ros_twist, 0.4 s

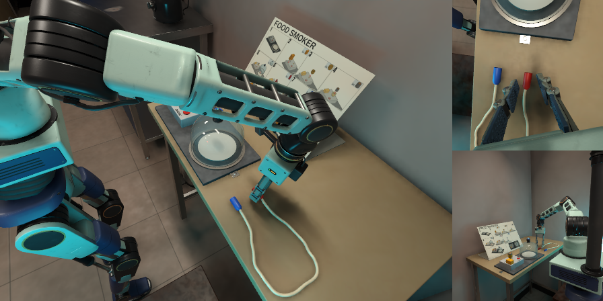R 489 -348 38, -7 19 -98, 92 38 1, 42. Base. Camera 204 -604 586, 37 56 -74, 86 -51 4

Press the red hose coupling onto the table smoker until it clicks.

twist: {linear: {x: -0.002, y: 0.008, z: -0.027}, angular: {x: 0.00, y: 0.00, z: 0.00}}
gripper: {position: 0.042}
cmd_vel: {linear: {x: 0.000, y: 0.000}, angular: {z: 0.000}}
